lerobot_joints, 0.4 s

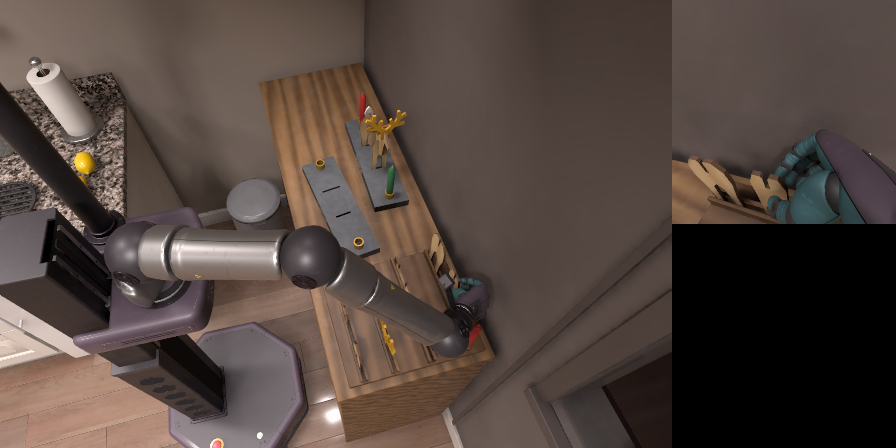R joints 23 75 -2 57 -105 -53 118, 715 -87 143, -3 69 -72, 100 4 0, 19, tips 15 30 124, 21 64 125, 4 64 125, -12 65 122, -28 67 109. Torso joints 876. Base. Camera 364 -481 1142, 8 54 -84, 98 -21 -4
{"j1.pos": 23.3, "j2.pos": 75.3, "j3.pos": -1.7, "j4.pos": 57.0, "j5.pos": -105.3, "j6.pos": -53.4, "j7.pos": 117.6, "grip.pos": 20, "thumb_x.pos": 15.2, "thumb_y.pos": 29.6, "thumb_z.pos": 124.3, "index_x.pos": 20.9, "index_y.pos": 63.8, "index_z.pos": 125.0, "middle_x.pos": 4.1, "middle_y.pos": 64.3, "middle_z.pos": 125.2, "ring_x.pos": -12.4, "ring_y.pos": 64.6, "ring_z.pos": 121.8, "little_x.pos": -27.6, "little_y.pos": 66.5, "little_z.pos": 109.3, "t1.pos": 876.0, "forward.pos": 0.0, "left.pos": 0.0, "turn_left.pos": 0.0}

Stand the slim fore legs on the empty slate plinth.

{"j1.pos": 23.0, "j2.pos": 77.2, "j3.pos": -1.3, "j4.pos": 56.5, "j5.pos": -104.3, "j6.pos": -52.5, "j7.pos": 116.1, "grip.pos": 20, "thumb_x.pos": 15.1, "thumb_y.pos": 29.3, "thumb_z.pos": 124.4, "index_x.pos": 20.9, "index_y.pos": 63.7, "index_z.pos": 124.5, "middle_x.pos": 4.1, "middle_y.pos": 63.9, "middle_z.pos": 124.5, "ring_x.pos": -12.5, "ring_y.pos": 64.5, "ring_z.pos": 121.8, "little_x.pos": -27.6, "little_y.pos": 66.7, "little_z.pos": 109.2, "t1.pos": 876.1, "forward.pos": 0.0, "left.pos": 0.1, "turn_left.pos": 0.0}
